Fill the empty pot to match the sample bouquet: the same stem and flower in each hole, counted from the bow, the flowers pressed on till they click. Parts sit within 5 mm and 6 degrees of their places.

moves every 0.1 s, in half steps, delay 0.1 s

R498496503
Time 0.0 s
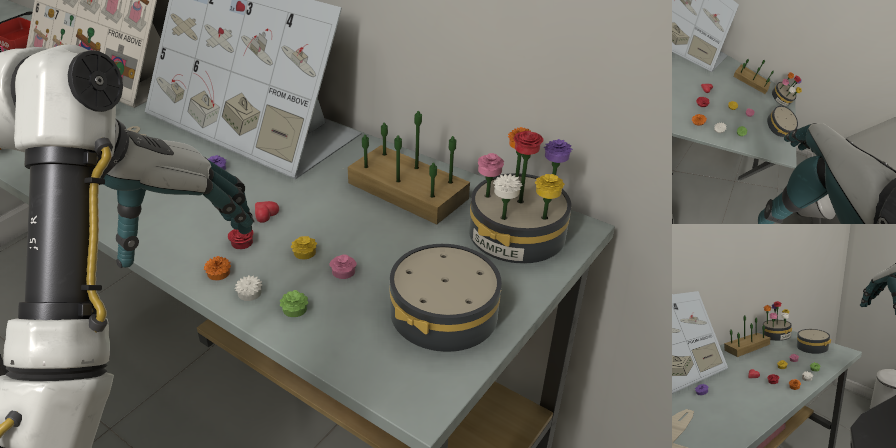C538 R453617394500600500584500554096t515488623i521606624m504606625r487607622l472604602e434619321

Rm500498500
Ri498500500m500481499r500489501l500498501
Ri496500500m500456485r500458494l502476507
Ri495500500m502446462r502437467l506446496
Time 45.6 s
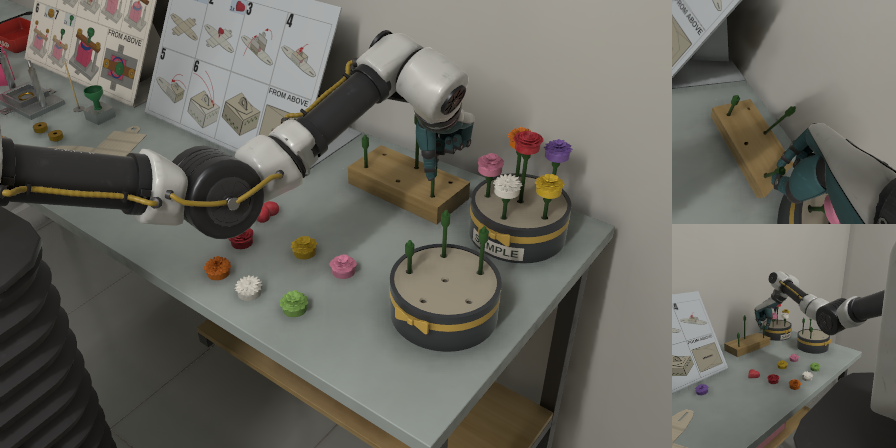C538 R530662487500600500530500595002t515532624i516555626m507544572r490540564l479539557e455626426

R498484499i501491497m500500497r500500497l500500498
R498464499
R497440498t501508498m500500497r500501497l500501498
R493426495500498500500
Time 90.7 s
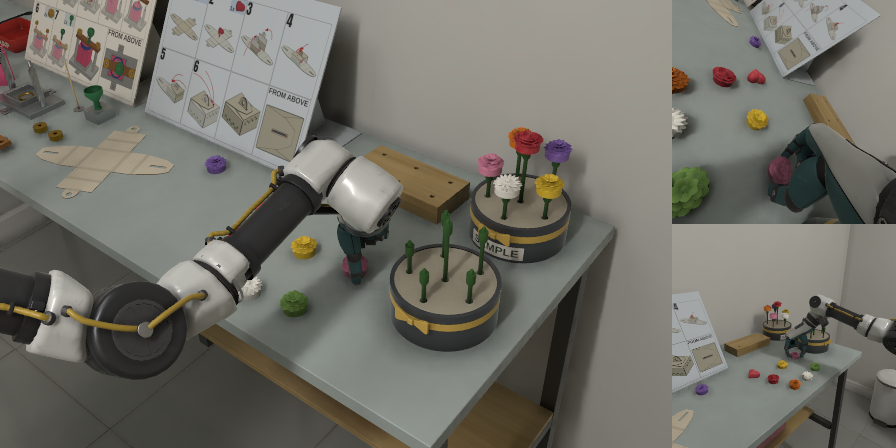C538 R497680452500600500496500600025t515518624i514571625m507545563r490543556l478542551e439634378

R496496499t500496500i500507500m500500506r500499504l500499504
Rm500500506r500497504l500499503
Rt500501500m500500505r500498504l500500502
Rm500500504
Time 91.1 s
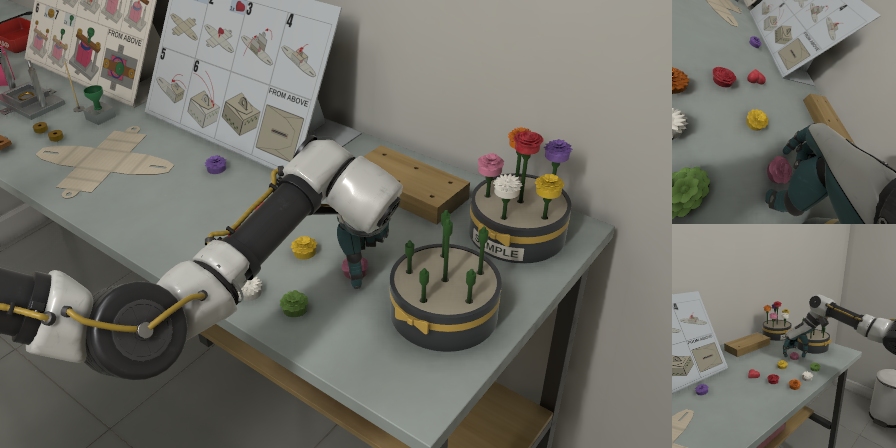C538 R497680452500600500496500600038t515511624i515582626m507544570r490541561l478540555e438634378

Rl501500502
Rr500500502
R498488499r500501502l500500502
R498480499l500500502
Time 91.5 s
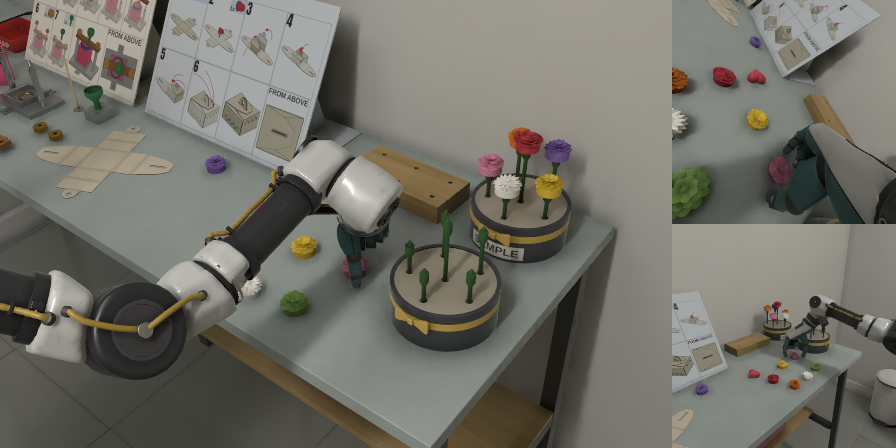C538 R497680452500600500496500600037t515511624i515582626m507544574r490539565l479539558e438634378

R498466499
R497456498
R497454498
R496462499
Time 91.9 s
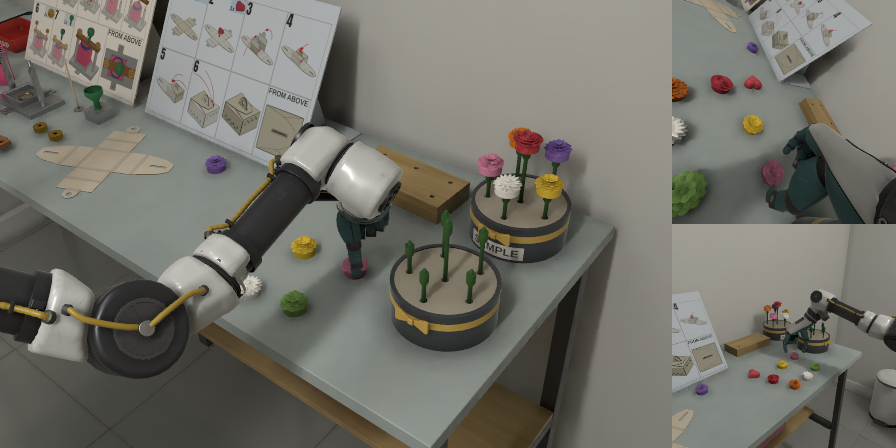C538 R497673452500600500496500600037t515511624i515582626m507544574r490540566l478539559e440633377

R496476499
hold
hold
R500518500t500502500i500498500
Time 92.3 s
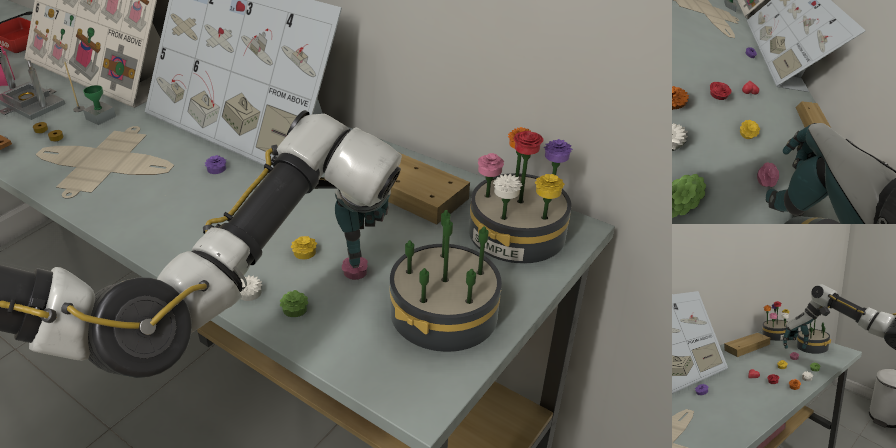C538 R497670452500600500496500600037t515511624i515582626m507544574r490540566l478539559e441632377

R501538498t500505500i500495500
R500544500
R498534499t500504500i500495500
R498520499t500504500i500494500
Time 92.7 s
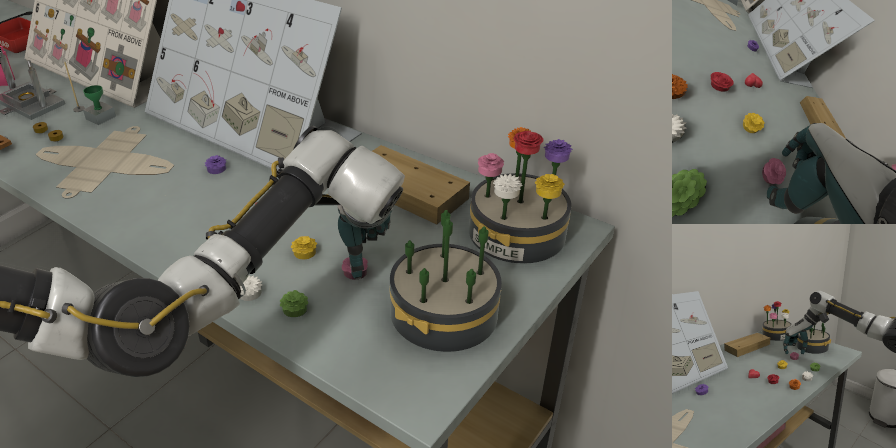C538 R498677453500600500496500600031t515515624i515578626m507544574r490540566l478539559e439633378

R497508498i500494500
Rt500504500i500494500
R496496499500498500500t500504500i500494500
Rt500501500i500498500
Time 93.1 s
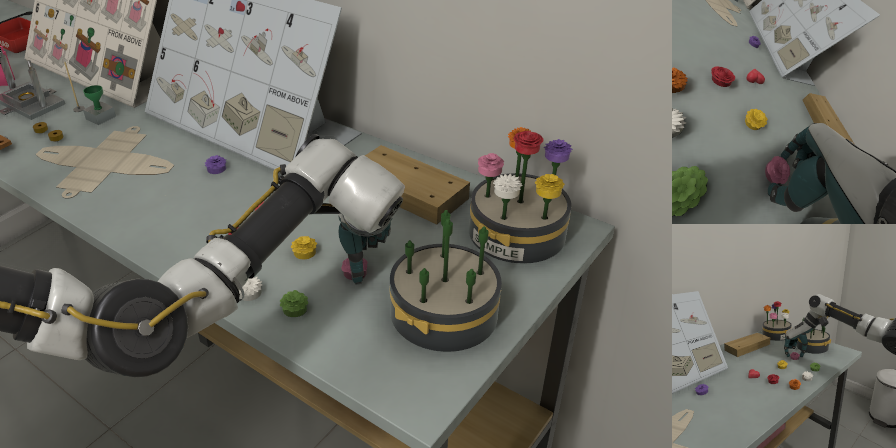C538 R498680452500600500496500600024t515519624i515572626m507544574r490540566l478539559e439634379

Rt500505499i501494498r500500499
Rt501509498i502490497m500500497r500500497l501500498
Rt501512498i502488497
Ri501490498m500500497r500500497l501501497
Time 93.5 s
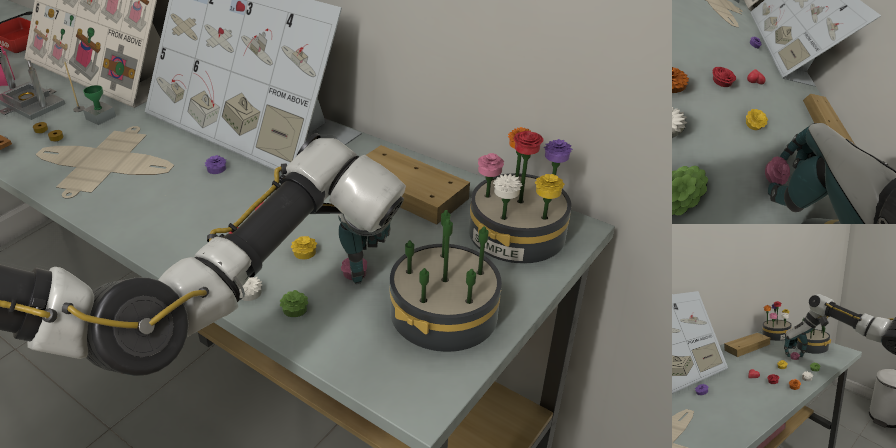C538 R498680453500600500495500600023t515519624i515569625m507544572r490540564l479539558e439634379

R498482499i501490498m500500497r500500497
R498458499m500500497r500500497l500500498
R503428495i501489498m500500497r500500497l500500498
R511408488
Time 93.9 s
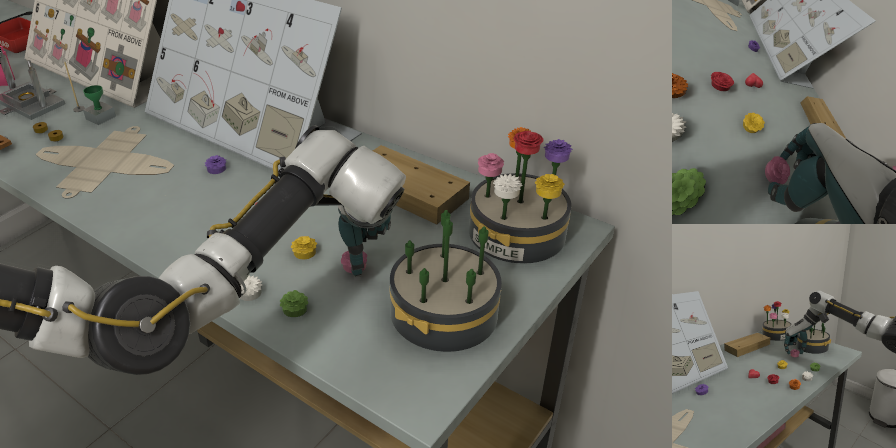C538 R498675453500600500495500600022t515520624i515570625m507544568r490540561l479540555e439633379

R526400477m500500497r500501497l500501498
R543406464
R557416455m500500497r500501498l500501498
R561420453
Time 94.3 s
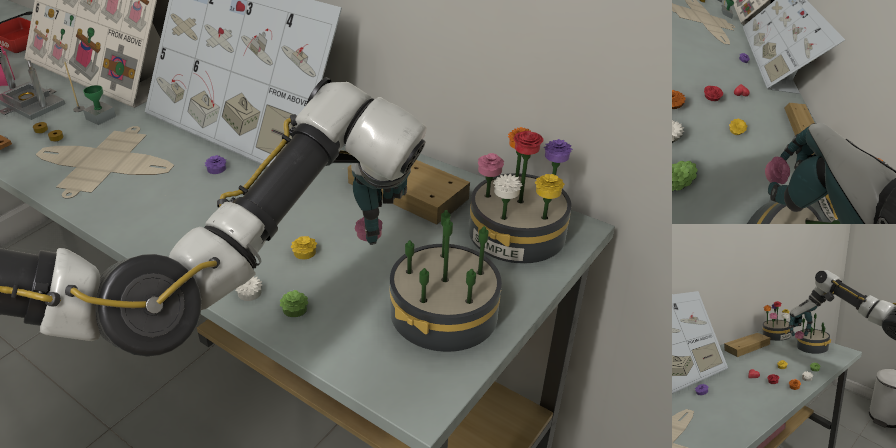C538 R505657447500600500495500600022t515520624i515569625m507544565r490541558l478541553e444625378

R559428456m500501498r500501498l500501498
R552448458
R536476470
R514510483
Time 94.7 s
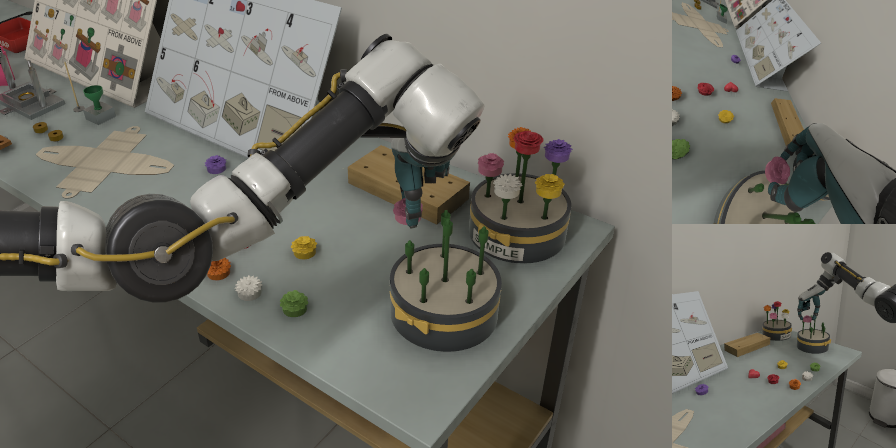C538 R517645439499600501495499600023t515520624i515569625m507545563r490542556l478542551e449612384

R499522494
R495514497
hold
hold
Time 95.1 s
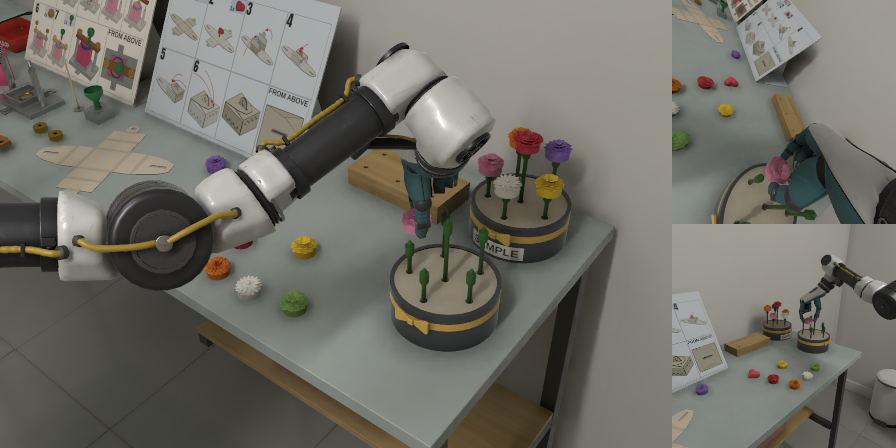C538 R519648438500600500495500600023t515520624i515569625m507545563r490542556l478542551e449609386

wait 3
R491496499
hold
R492496497
hold
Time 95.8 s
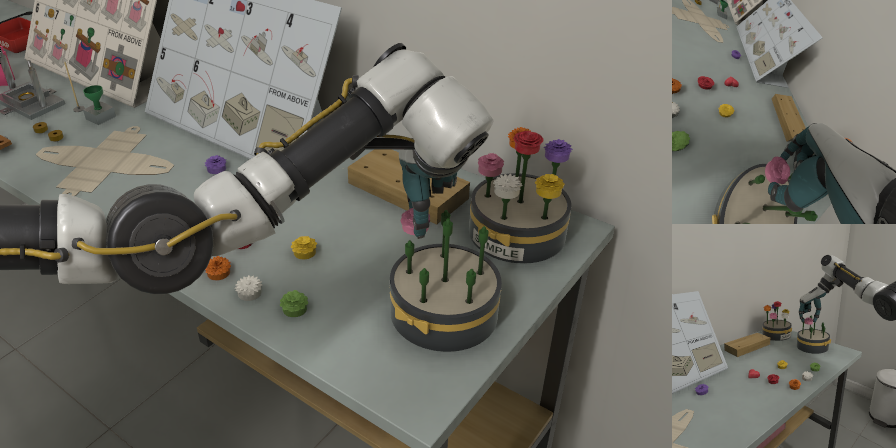C538 R518648438500600500495500600023t515520624i515569625m507545563r490542556l478542551e449610385

hold
hold
R493496495
R491500491
R490502490
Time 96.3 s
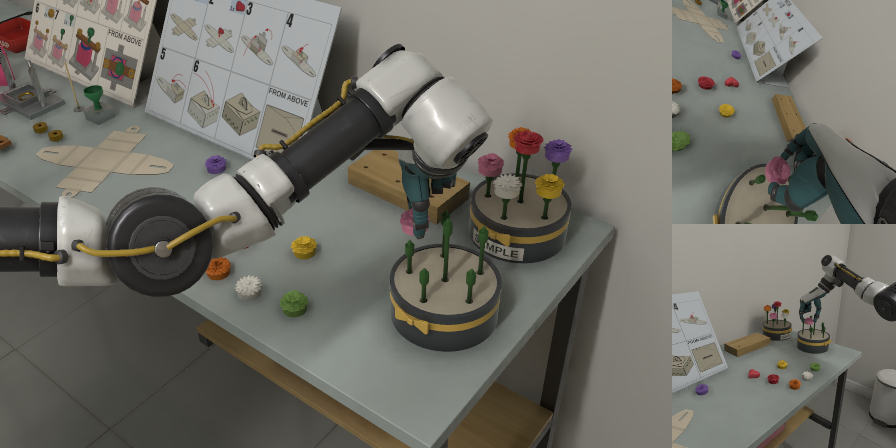C538 R518648438500600500495500600023t515520624i515570625m507545563r490542556l478542551e449610385

R488502489
R488500489
R488502489
R488502489
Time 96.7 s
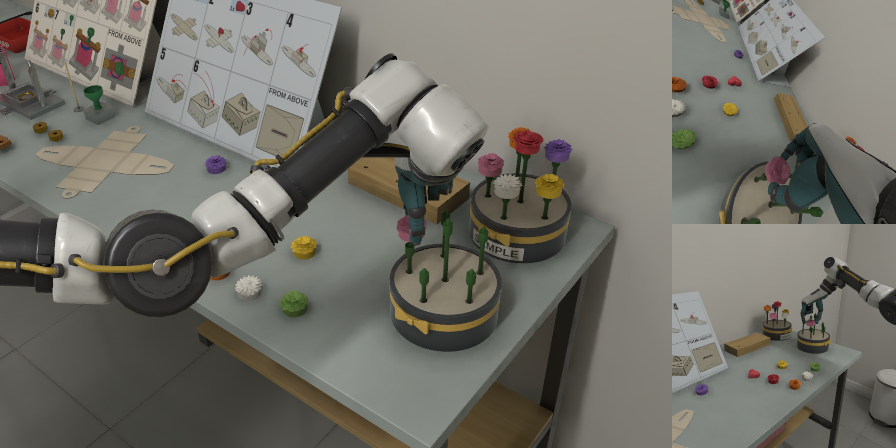C538 R517650436500600500495500600023t515520624i515570625m507545563r490542556l478542551e449613380

R489502492
R492502494
hold
R497500498
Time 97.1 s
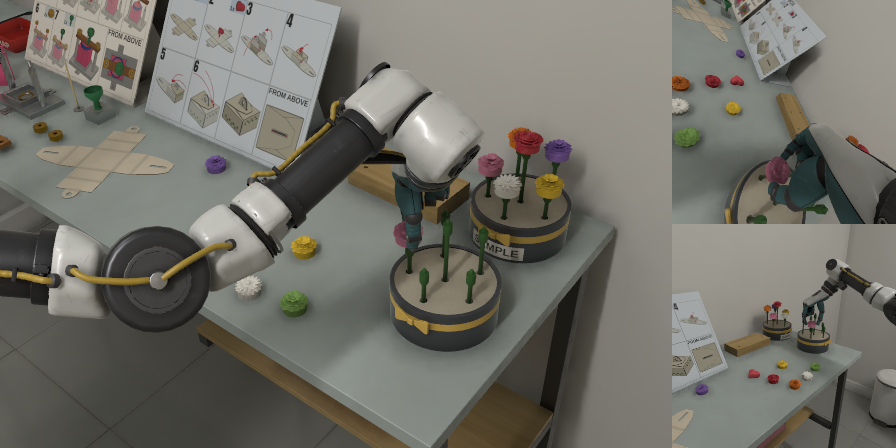C538 R516651435500600500495500600023t515520624i515570625m507545563r490542556l478542551e449615376

R497502498
R496502499
R494502498
R494504498
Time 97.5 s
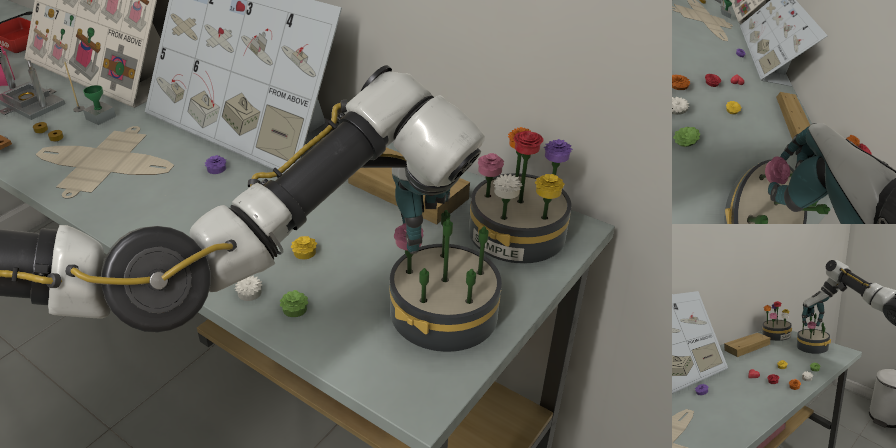C538 R516652435500600500495500600023t515520624i515570625m507545563r490542556l478542551e449615377

R497508498
R497506498
R494496498
hold
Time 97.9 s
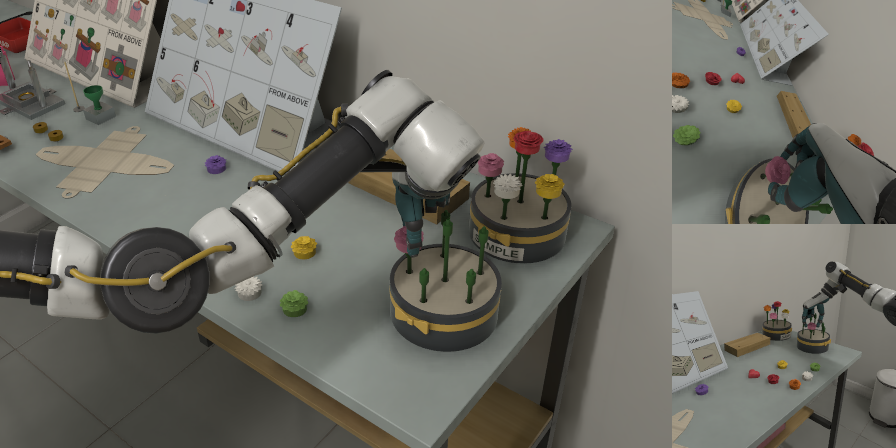C538 R516653435500600500495500600023t515520624i515569625m507545563r490542556l478542551e449616377

R496496499
hold
hold
hold
R496496499t500510498i502491498r499501500
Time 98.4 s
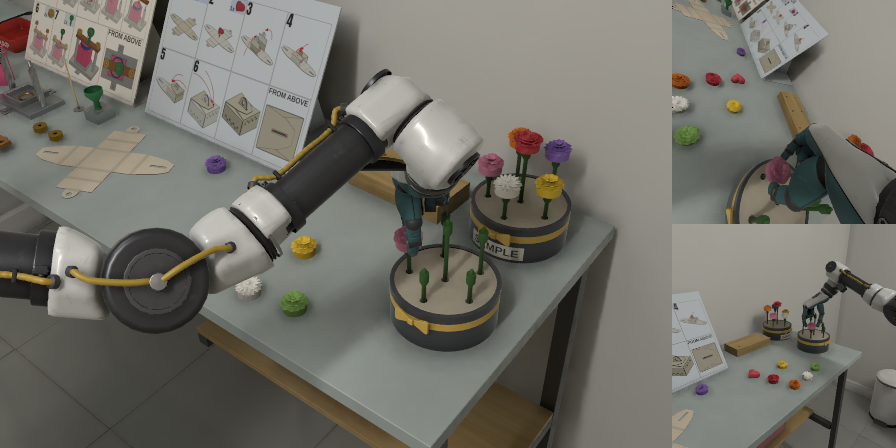C538 R516653435500600500495500600023t515520624i515570625m507545563r490542556l478542551e449616377

R497494498t500504499i501496499r500501500
R497490498t500499500i500501500r500499500
R497484498t500497500i499503500r500499500
R495476497t500496500i499504500
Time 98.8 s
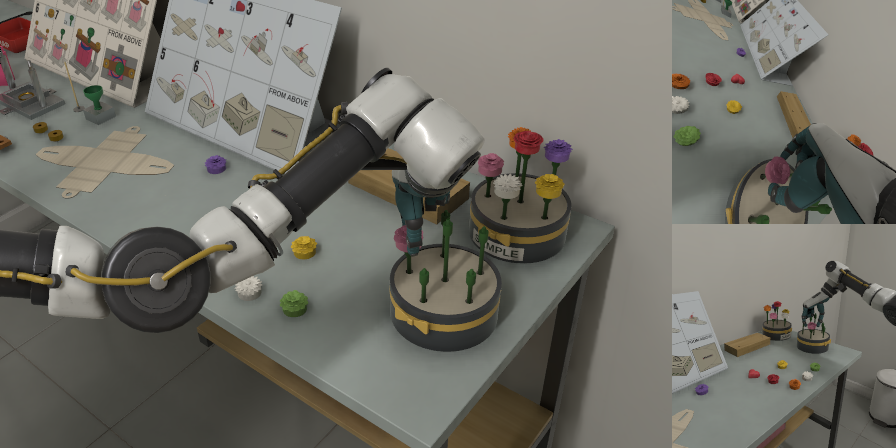C538 R516652435500600500495500600025t515518624i515571625m507545563r490542556l478542551e449615377

R495470494i500503500
R495478494t500501500i500503500m500499504r500500503l500499501
R495488497m500498507r500499504l501497503
Rm500498507r500499507l501498506
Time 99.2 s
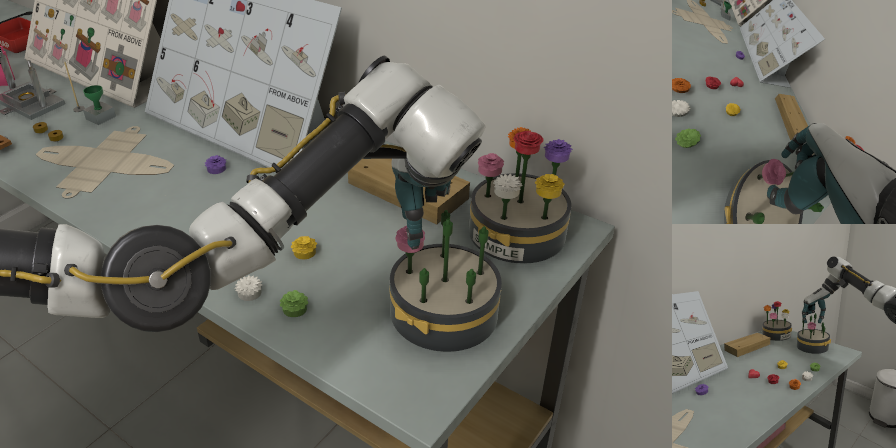C538 R516648434500600500495500600028t515516624i515575625m507544565r490541558l478541551e449614376

Rm500500506l500499504
Rm499501504r500500504l500500502
Rl500500502
Rt500506500i501494500m500500502r500500503l501499503
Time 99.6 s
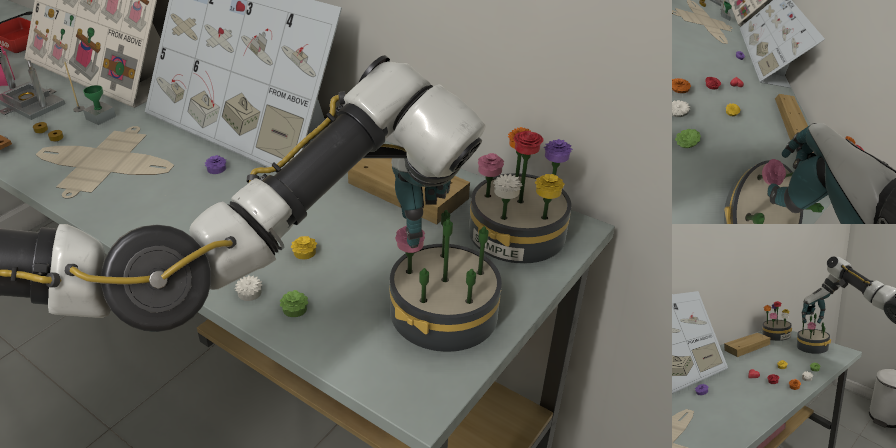C538 R516648434500600500495500600027t515518624i515576625m506544573r490540564l478540556e449614376

Rt500503500i501496500r500500502
Rt501515497i502485497m500500499r500500499l501500500
Rt500504500i500495500m500500501r499500500l500500501
Rm500500501r500500501
